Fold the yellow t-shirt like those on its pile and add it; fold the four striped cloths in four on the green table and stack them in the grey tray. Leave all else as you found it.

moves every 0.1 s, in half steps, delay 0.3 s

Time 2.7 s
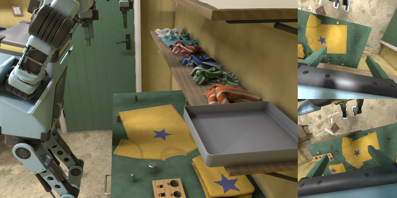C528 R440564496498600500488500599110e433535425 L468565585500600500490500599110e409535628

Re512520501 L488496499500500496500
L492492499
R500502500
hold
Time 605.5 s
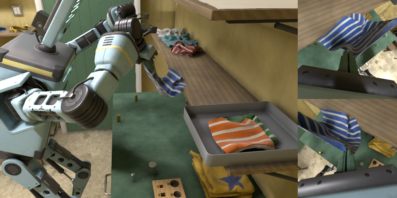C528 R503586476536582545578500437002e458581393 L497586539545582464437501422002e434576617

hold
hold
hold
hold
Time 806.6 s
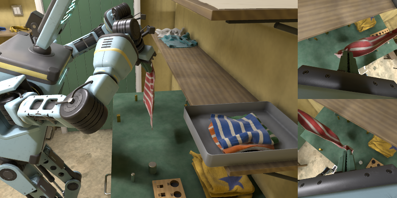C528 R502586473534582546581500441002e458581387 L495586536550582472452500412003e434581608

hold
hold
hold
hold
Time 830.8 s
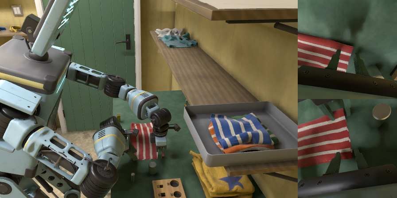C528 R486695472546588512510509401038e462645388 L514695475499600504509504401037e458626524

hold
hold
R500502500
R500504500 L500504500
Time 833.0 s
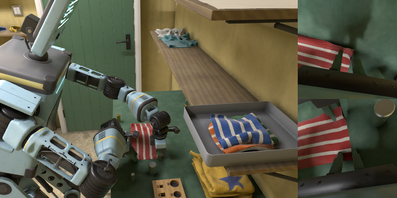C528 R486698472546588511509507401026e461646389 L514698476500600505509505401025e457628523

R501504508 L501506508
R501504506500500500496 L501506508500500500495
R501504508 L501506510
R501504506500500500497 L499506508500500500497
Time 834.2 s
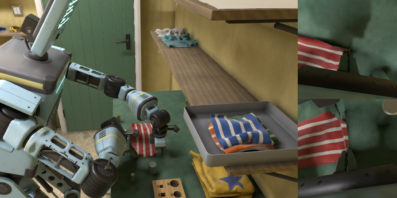C528 R486698475546588513510509401005e461647391 L513698478499600505509505401003e458628526

L502506504
hold
hold
L502508504
hold
L502506504
hold
L502508504
hold
hold
L502506504
hold
hold
L502508504
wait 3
L502506504
hold
L502508504
hold
hold
L502506504
hold
L502508504
hold
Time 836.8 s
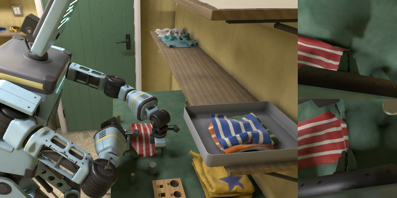C528 R486698475546588513510509401005e461647391 L513698478499600505509505401003e458628526

hold
hold
L502506504
hold
L502508504
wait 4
L502506504
hold
L502508504
hold
hold
hold
L502506504
hold
hold
hold
R502504500
hold
R502502500 L502504504
R502500500 L502502504
R502498500 L502500504
hold
hold
hold
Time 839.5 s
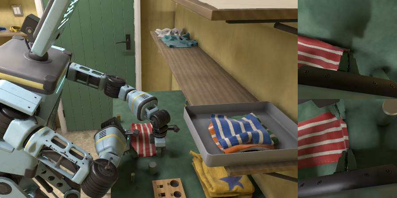C528 R486698475546588513510509401004e461647391 L513698478499600505509505401003e458628526

hold
hold
L500502502
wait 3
R498494502498502502500 L500496500498500500500
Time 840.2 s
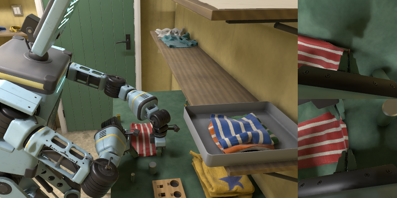C528 R486698476546588513510509401004e461647391 L513698479499600506509506401003e458628527

R498486502496502502500 L500488500
R500478502494500499500 L500480502496500500500
R500474504492500499500 L500474504494498499500
R499466508488502499500 L499466506492498499500
R499460510486502498500 L499462508490500499500
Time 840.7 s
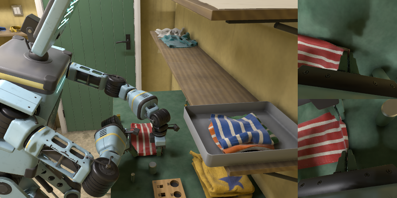C528 R486696476546588511509508401004e462646393 L513697479499600505509505401003e458628528

R499460512484500500500e526462539 L499460512488500499500
R498462514484500500500e531448544 L498462514486500498500
R498468514484500498500e527446543 L498468516486500498500
R499476512488500499500e522454537 L498476516488500499500
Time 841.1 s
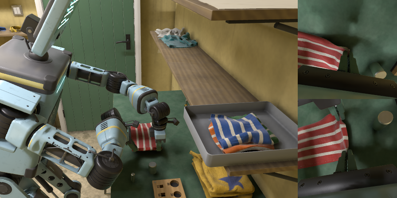C528 R486689477547588504509500400004e465643398 L513690480500600499510499400003e459625535

R499480510492500499500e517462528 L499480512490500499500
R499488508494500501500e510474521 L499488508494500501500
Re505486513
R500498500498500500500 L500498500498500500500
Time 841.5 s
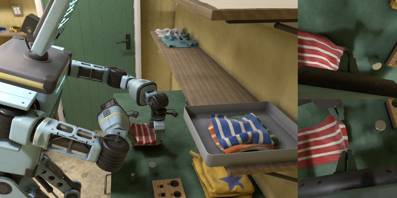C528 R485681480548588495509489401004e471632407 L513682484502599489510489401003e458624545

hold
hold
hold
hold
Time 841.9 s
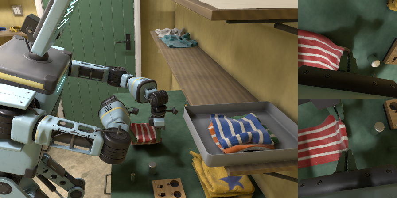C528 R485680481547588492509486401004e472628410 L513681485502599486510486401003e458624548

B500504500
B500510500
B500516500
B501521499
B501525499
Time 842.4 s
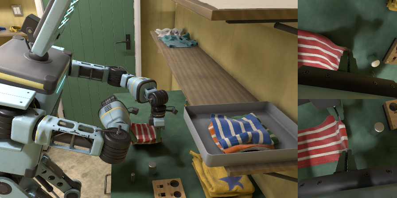C528 R485680481548588492509486401004e472628410 L513681485502599486510486401003e458624549

B501528499
B501531499
B501534499
B501536499
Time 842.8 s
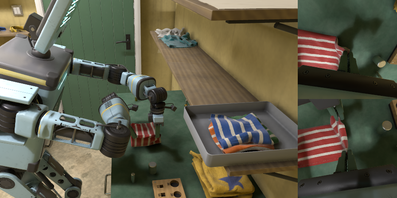C528 R485680490548588492509486401004e472628419 L512681494502599486509486401003e457624557

B501536499
B501535499
B501533500
B501530500
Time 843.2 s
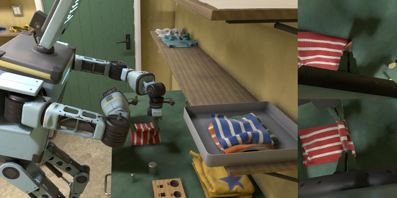C528 R483680505548588492509486401004e470628433 L511681508502599486509486401003e456624572

B500527499
B500524499
B501519499
B501514500
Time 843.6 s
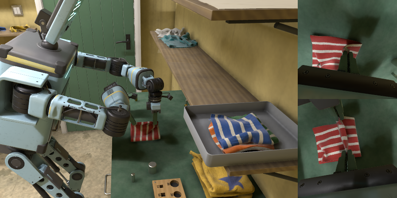C528 R482680519548588491509486401004e469628448 L509681523502599486509486401003e455624586

B500508500
hold
hold
hold
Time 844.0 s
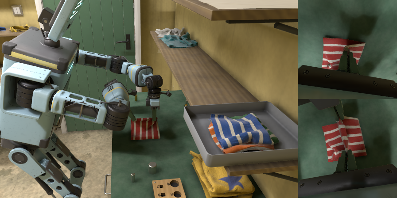C528 R482680528548588491508486401004e468628456 L509681531502599486509486401003e455624595

hold
hold
hold
L500500500
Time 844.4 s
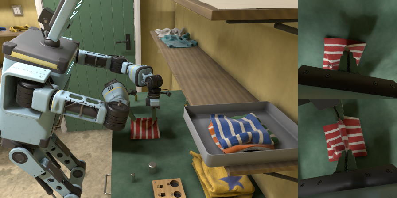C528 R481680528548588492508486401004e468628457 L509681531502599486509486401003e455624595

hold
hold
R500502504 L500502504498500500500
R499506506e503488508 L497506506496500500500
R499510510498500502500e504482515 L497512510494500499500
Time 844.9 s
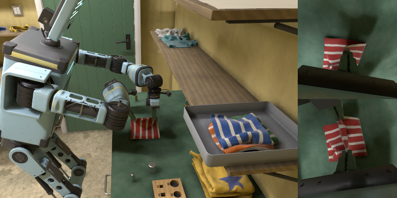C528 R481680528548588491508486401004e468628457 L509681531502599486509486401003e455624595

R499512514e504488519 L499514512492500499500
R496518516498498502500e500500520 L497520514488500499500
R498520518 L494524515486498500500
R498520518498500502500 L496526516488498501500
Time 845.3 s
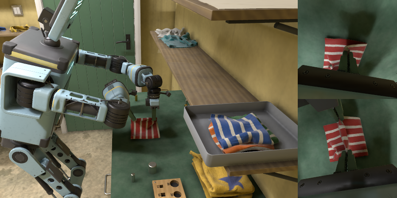C528 R481681529547588491508485401004e468626459 L508682533502599483509483402003e454625598

R499524514496500502500 L497528514490500499500
R497522512496500502500 L499524512492500499500
R499518508496500502500 L499520508494500499500
R499512506 L499516506496500500500
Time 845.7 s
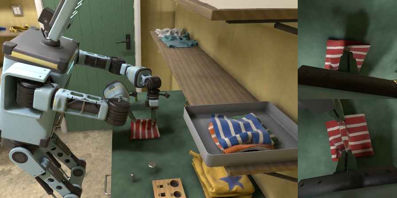C528 R481685533546588490509484402004e468627463 L507687536502597475510475404003e451629604

R500510504 L498512504496500500500
hold
hold
hold
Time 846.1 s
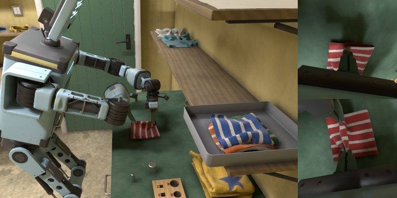C528 R481689535545588488509481402004e467629467 L507691538503595470509470405003e449632606

hold
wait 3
R500500502500500500509 L500498500502500500504
R500500504502500500510 L500498502504500500507
R499500506504500500505 L499500506506500501500
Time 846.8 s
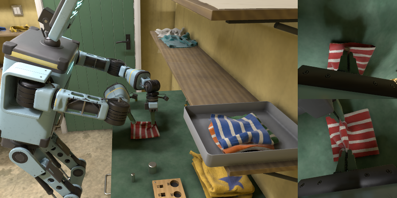C528 R481690535545588488509481402004e467630467 L507692538503595469509469405003e449633607

R499498506504500500507 L499500508510500501518
R499498510506500501500 L499500510512500501500
R499498512508500501519 L501500512512500501527
R497500512508500501500 L499500512514500501500
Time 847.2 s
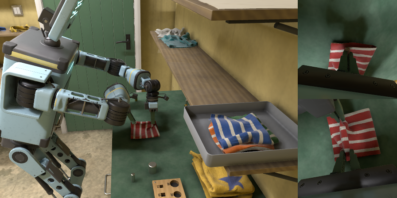C528 R480690536545589489509483402010e467630467 L507692539503596473509472404003e449632607

R499498512508500501507 L499498512514500499507
R499498510506500501500 L499498510512500501500
R499498508504500500503 L499498508510500501503
R499500506504500500500 L499500506508502501500
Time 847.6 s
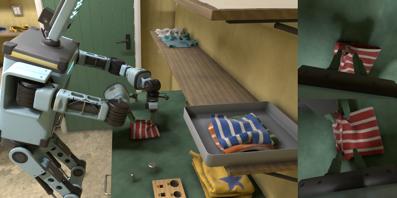C528 R480689539545589494510489401038e467630466 L507692541502598482509482402038e450630605

R500500504 L500500504506502501500
hold
hold
hold
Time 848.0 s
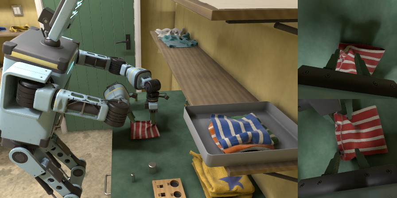C528 R480689540544590497509492401042e466631466 L507692543501599489509489401042e451629603

R500492502504500500500 L500492502502498500500
R500484504506500501500 L500484504506498501500
R500474504508500501500 L499476508510500501500
R500468504508500501505 L497470510512500501500
R502466500508500499500 L496460518510502499500
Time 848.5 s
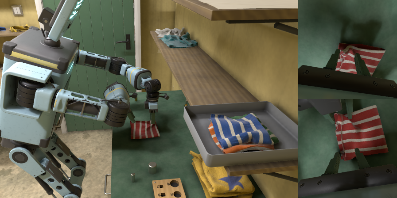C528 R480688541544590498510493401042e466631466 L507691543501600491509490401042e452628603

R505468494508500497503 L493456525508506497497
R508472485507500495500 L490460533504508496500
R509476477503500494503 L488466537500508496500
R509482471503502494500 L487470543501506494500
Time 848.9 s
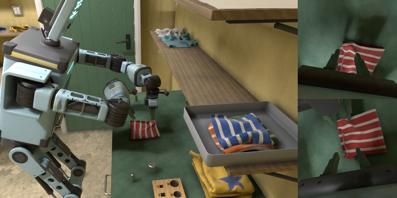C528 R480682541544590504510499400047e467629463 L506684546501600498509498400042e453624603

R511486469503500494503 L485472545501508494500
R512490467503500494500e504486464 L483474544500508496500
R514492467503500492500 L483474542500508496496
R516496467503500490500 L480474540499512492500
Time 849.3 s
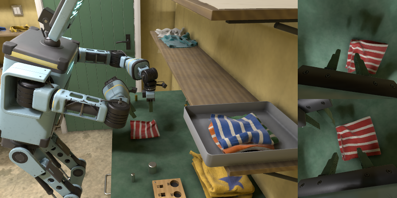C528 R482677537548587507509503400053e468626457 L504676554505600500503500400039e451620613

R518502468501500490505 L478472538497516488500
R519510470501502490500 L476474538498520486500
R521514472501502488503 L474476535498520486497
R523520470501500488500 L471478531498520486500
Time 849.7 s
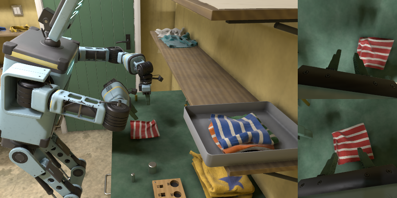C528 R485675529553584509510504401056e469624449 L500670563510599499496500400035e446617624

R523524472501500488500 L469478529498520486500
R521524476501500490500 L469480525497518488500
R518522480499500492500 L474486521497514490500
R516518484501500494500 L480490516499510494500
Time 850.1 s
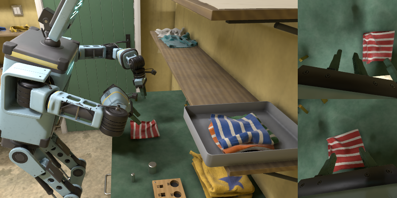C528 R490678523560579509509504401064e467626442 L494665571521598495481499402032e437615636

R511514489500500496503 L487494511498506496500
L494496503
L498500502500502500500
R500500500
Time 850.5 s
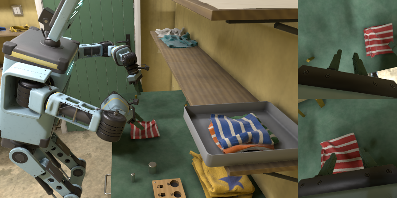C528 R494683518565575509509504401064e466628438 L488661576528596491470500405032e429614645

hold
hold
hold
R500504498500500498500
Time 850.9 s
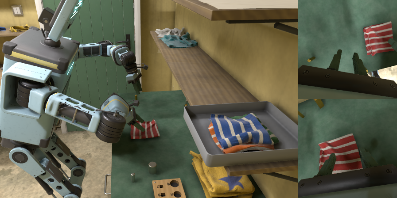C528 R494683518566575509509504401067e465628437 L487661577529595490468500405032e428614646

R502508498
R502512496500500498500
R502518496500500496500e498504500
R502524496501500494500
R504524496501500494500
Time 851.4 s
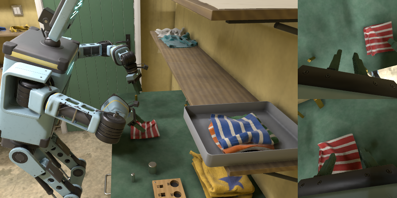C528 R495684517567574509509504401067e465629437 L487661577529595490468500405032e428614646

R502528496500500496500
R502526496
R502526498500500498500e499506506
R502520498e503496508
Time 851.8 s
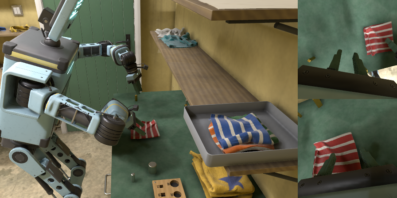C528 R495690516570571509510504401067e464631437 L487661577529595490468500405032e428614646

R502514500e503494506
R500510500e503496506
R498506500
R500502500
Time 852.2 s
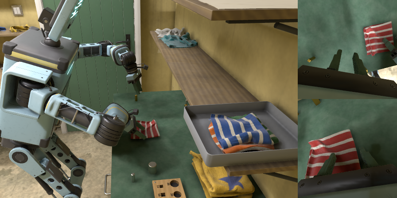C528 R496695516571570509510504401067e464632437 L487661577529595490468500405032e428614646

hold
R500500500
hold
R500504500
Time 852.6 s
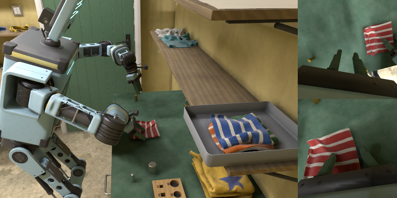C528 R496696516571570509510504401067e464632438 L487661576529595490468500405032e428614646

R500506500
R500506500
R500506500
R500508500
R500508500
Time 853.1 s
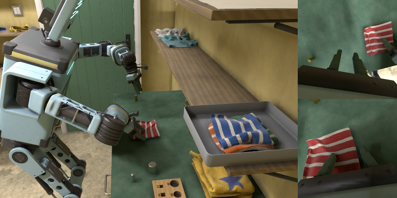C528 R496697516571570509510504401067e464632438 L487661576529595490468500405032e428614646

R500508500
R500508500500500502500
hold
hold
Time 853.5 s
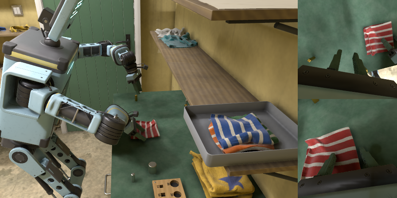C528 R496697516571570509509504401067e464632439 L487661576529595490468500405032e428614646

R500506502500500502496
R500506504
R499506506502500502491
R499506506
R499506506502500500494
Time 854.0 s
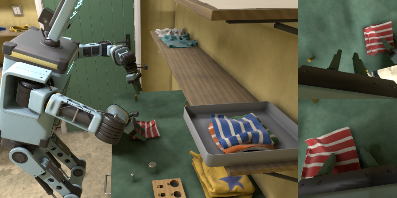C528 R496697516571570509509503400067e465632439 L487661576529595490468500405032e428614646

R499506508
R499506506502498502495
R499506508
R499506506502500502495
